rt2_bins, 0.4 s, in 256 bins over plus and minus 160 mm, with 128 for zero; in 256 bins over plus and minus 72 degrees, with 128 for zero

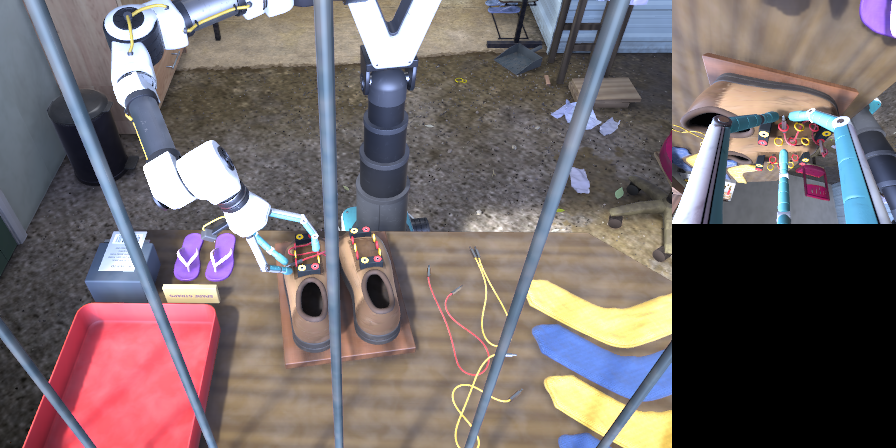R 515 -308 915, 0 40 -92, -95 27 12, 48, tips 0 -16 199, 13 8 199, -52 30 199. Base. Camera 1298 -305 1835, -69 8 -72, 14 99 -2

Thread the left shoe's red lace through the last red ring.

0 127 132 128 132 128 132 185 128 128 128 128 128 128 128 128 128 128 128 128
